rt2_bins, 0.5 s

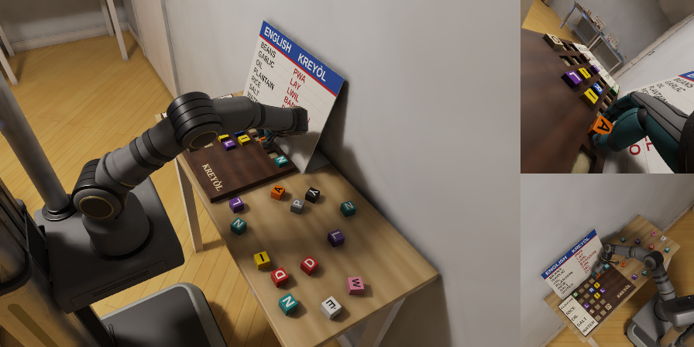R 527 138 46, 3 21 -98, 0 98 21, 25, tips 12 20 104, 18 57 105, 3 58 105. Base. Camera 101 -632 755, 34 64 -69, 88 -47 0

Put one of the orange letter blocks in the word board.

0 131 131 122 100 155 125 222 128 128 128 128 128 128 128 128 128 128 128 128
